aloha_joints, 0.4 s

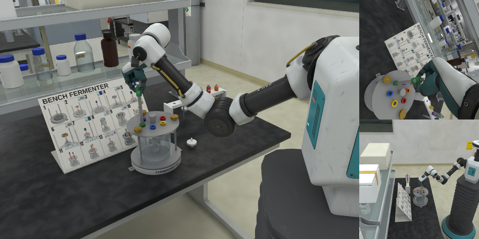R joints 45 17 93 -3 -103 1, 558 -399 315, -6 -22 -97, 96 -26 0, 5, tips 15 32 124, 16 60 125, 7 45 63, -10 42 56, -22 41 51. Torso joints 448. Base. Camera 216 544 710, 18 -87 -46, -98 -19 -4
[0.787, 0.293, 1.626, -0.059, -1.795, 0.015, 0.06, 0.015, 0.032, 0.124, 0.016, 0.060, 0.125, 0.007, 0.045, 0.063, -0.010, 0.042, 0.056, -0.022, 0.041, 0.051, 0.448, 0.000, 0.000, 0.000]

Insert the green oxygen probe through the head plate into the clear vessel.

[0.710, 0.294, 1.628, -0.052, -1.731, 0.042, 0.00, 0.019, 0.060, 0.112, 0.021, 0.032, 0.112, 0.007, 0.045, 0.063, -0.010, 0.041, 0.056, -0.021, 0.041, 0.051, 0.448, 0.000, 0.000, 0.000]
